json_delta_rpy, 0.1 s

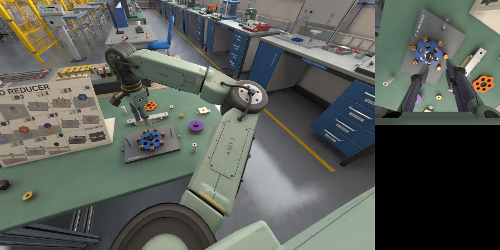R 678 -10 136, 0 0 -100, 92 39 0, 39. Base. Camera 229 -31 521, 64 -26 -72, -38 -93 0

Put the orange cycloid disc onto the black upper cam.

{"base": {"forward": 20.0, "left": 5.2, "turn_left": 0.0}}
